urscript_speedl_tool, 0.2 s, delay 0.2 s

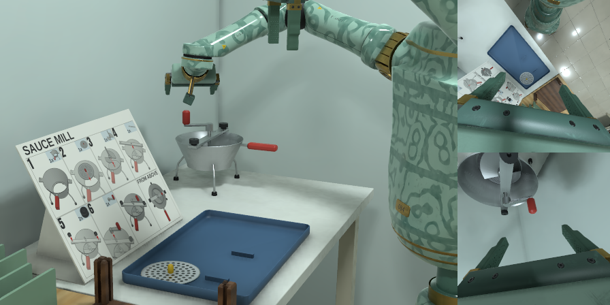R -100 330 1946, -13 54 83, -99 -1 -15, 110. L 105 140 1405, 0 100 0, 23 0 -97, 110. Base. Camera 612, 0 25 97, 100 -1 0

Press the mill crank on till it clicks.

speedl(in_tool([0.003, -0.003, -0.005, 0.00, 0.00, 0.00]), a=5) # right
rq_move(1) # right
speedl(in_tool([0.000, 0.000, 0.000, 0.00, 0.00, 0.00]), a=5) # left
rq_move(0) # left
set_base([0.000, 0.000, 0.00])
